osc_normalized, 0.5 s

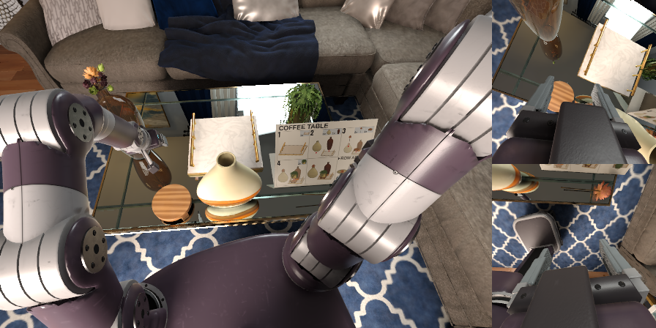R 203 -409 429, 0 0 -100, 0 -100 0, 94. L 559 137 339, 52 -5 -86, 1 -100 6, 75. Base. Camera 7 -22 979, 51 -16 -85, -30 -95 0

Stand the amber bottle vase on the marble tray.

[0.000, 0.000, 0.000, 0.000, 0.000, 0.000, -1.00, 0.437, 0.304, 0.127, 0.049, -0.567, 0.057, -0.60, 0.000, 0.000, 0.000]
